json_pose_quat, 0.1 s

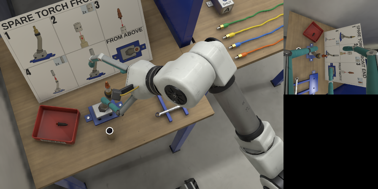R 520 88 258, 54 42 -73, 82 -45 35, 93, tips 0 -55 195, 45 26 195, -45 26 195. Camera 183 125 980, 34 -14 -93, -35 -94 1
{"arm": {"position": [0.520, 0.088, 0.258], "rotation": [0.025, -0.768, -0.524, -0.367], "gripper": 0.093, "thumb": [0.000, -0.055, 0.195], "index": [0.045, 0.026, 0.195], "middle": [-0.045, 0.026, 0.195]}}

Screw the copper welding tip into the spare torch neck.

{"arm": {"position": [0.520, 0.087, 0.258], "rotation": [0.024, -0.768, -0.524, -0.368], "gripper": 0.169, "thumb": [0.000, -0.094, 0.200], "index": [0.080, 0.046, 0.200], "middle": [-0.080, 0.046, 0.200]}}
